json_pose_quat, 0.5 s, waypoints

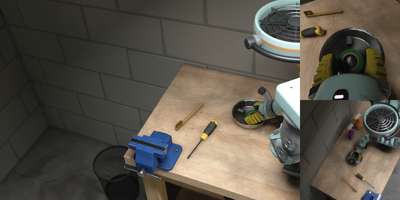R 130 -474 37, 47 -62 -63, -80 -60 -1, 62. Camera 775 609 1332, -15 -71 -68, -94 32 -12
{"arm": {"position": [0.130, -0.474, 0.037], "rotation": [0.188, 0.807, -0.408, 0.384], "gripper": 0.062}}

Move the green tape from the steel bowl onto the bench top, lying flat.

{"arm": {"position": [0.131, -0.474, 0.038], "rotation": [0.186, 0.810, -0.403, 0.385], "gripper": 0.044}}
